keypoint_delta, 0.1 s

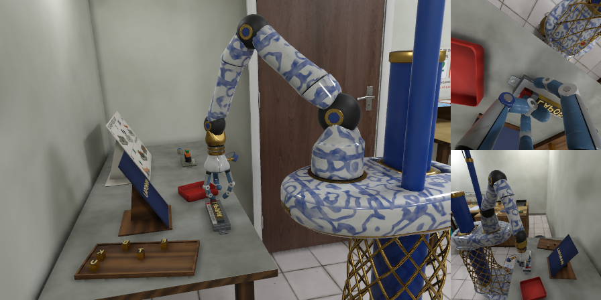R -50 477 1127, -1 100 -3, 23 -3 -97, 34, tips 0 27 106, 20 12 146, -22 12 147. Base. Camera 523, -1 27 96, 100 5 0

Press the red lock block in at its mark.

R500486499502501507504501498t500447539i506504500m495504500 B500500500
